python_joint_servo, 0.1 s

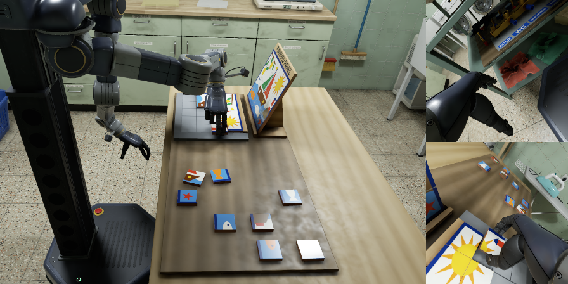R joints -15 74 -96 53 67 -111 158, 465 14 867, 0 0 -100, 3 -100 0, 51, tips 15 13 124, 24 79 125, 7 79 125, -10 43 56, -22 41 51. L joints 73 -15 31 50 52 -61 -139, 105 290 505, 0 0 -100, -100 0 0, 96, tips 15 12 123, 21 -106 124, 4 -106 125, -13 -107 122, -28 -104 102. Torso joints 603. Base. Camera 363 -1002 1541, 7 81 -59, 100 -5 5
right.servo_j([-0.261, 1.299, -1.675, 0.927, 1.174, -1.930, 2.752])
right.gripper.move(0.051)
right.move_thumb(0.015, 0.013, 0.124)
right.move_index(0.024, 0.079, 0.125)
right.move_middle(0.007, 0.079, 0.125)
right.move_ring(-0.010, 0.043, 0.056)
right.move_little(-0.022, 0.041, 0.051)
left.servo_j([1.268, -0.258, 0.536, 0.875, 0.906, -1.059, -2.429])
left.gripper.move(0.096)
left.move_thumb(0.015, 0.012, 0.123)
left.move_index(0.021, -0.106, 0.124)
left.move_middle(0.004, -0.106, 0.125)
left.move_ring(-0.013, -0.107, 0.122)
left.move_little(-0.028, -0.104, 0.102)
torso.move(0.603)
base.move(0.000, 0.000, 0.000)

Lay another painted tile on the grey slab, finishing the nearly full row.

right.servo_j([-0.268, 1.293, -1.676, 0.908, 1.169, -1.920, 2.745])
right.gripper.move(0.049)
right.move_thumb(0.015, 0.012, 0.124)
right.move_index(0.024, 0.080, 0.125)
right.move_middle(0.007, 0.080, 0.125)
right.move_ring(-0.011, 0.042, 0.056)
right.move_little(-0.021, 0.041, 0.051)
